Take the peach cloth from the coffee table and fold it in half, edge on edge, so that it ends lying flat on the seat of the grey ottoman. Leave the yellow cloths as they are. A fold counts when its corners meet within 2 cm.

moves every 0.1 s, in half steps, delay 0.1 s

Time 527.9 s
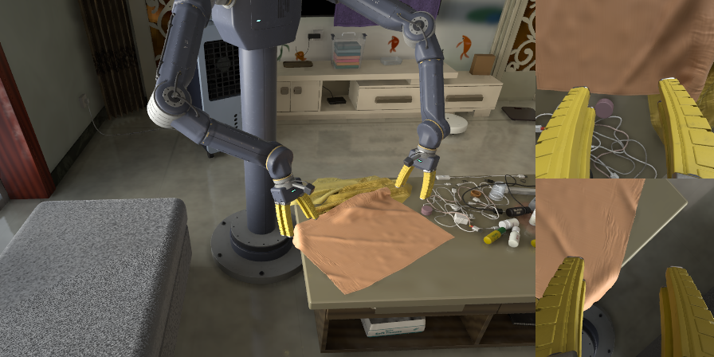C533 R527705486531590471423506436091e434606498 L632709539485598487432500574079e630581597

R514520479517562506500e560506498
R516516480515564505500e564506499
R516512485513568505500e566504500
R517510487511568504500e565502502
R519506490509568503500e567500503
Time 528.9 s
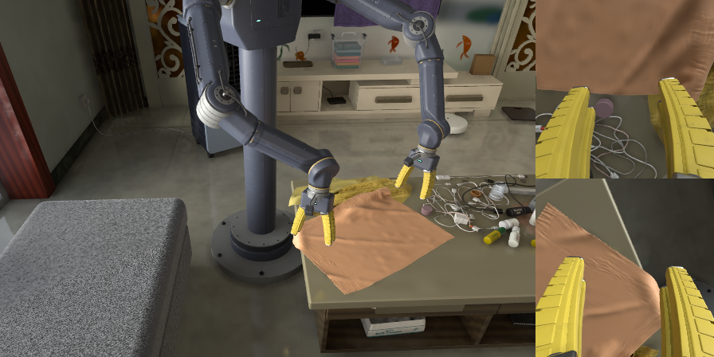C533 R536710480491597479415503552091e467607500 L632709540485598487432500574079e630581597

R519490507501546504500e546494508
R517490506501540504500e540494508
R513492505501534504500e533494508
R511492506501526504500
R507494505499518502500
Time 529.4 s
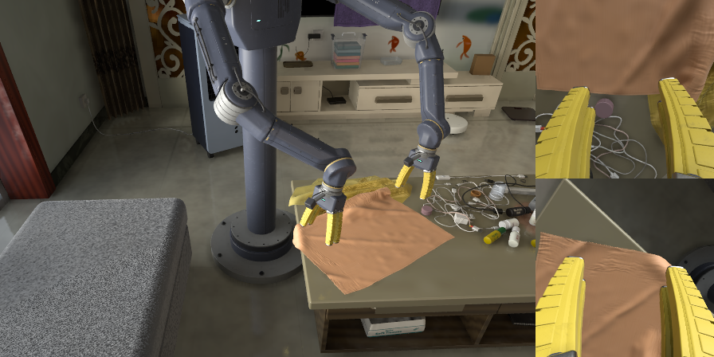C533 R541707482480597485441500581091e479606502 L632709540485598487432500574079e630581597

R506496502500510500500
R502498501500504500500
hold
hold
hold
R492528499501500498489 L498524495501506496500
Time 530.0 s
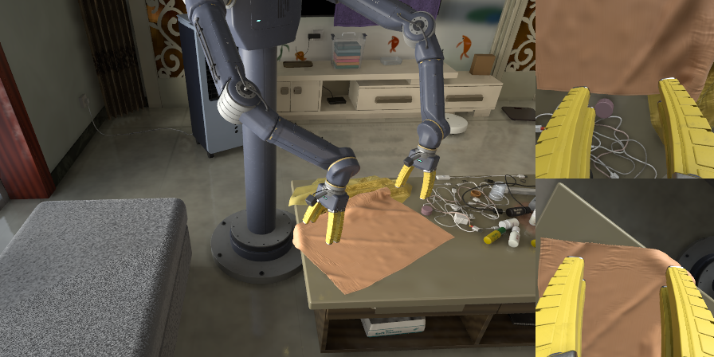C533 R542707482478597486447500585091e481605503 L632709539485598487432500574079e630581597

R485556501503498497500 L497548490505514491500e464556487
R482566504504498495500 L495558490508516490500e453570488
R486560504502498494500 L499554491508514490500e451568489
R489554502 L500548494505510493500e455566497
R494550500 L499546496e456564504
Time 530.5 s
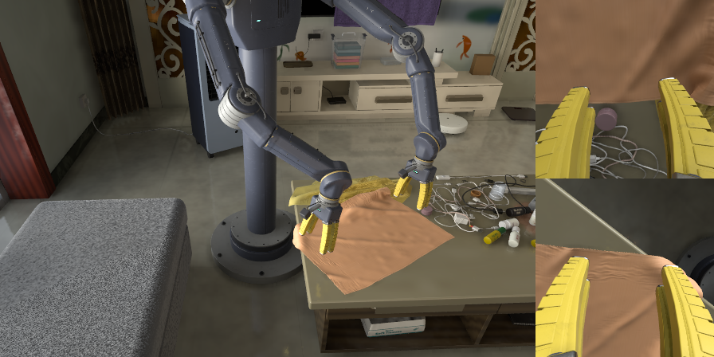C533 R538719483481598488446499584080e481612508 L632720538490599493441500580079e621595594

R497544501501500498500 L501544498499502497500e454562505
R499538502 L500540500e452560504
R498522499 L500524500e467538503
hold
R501500498
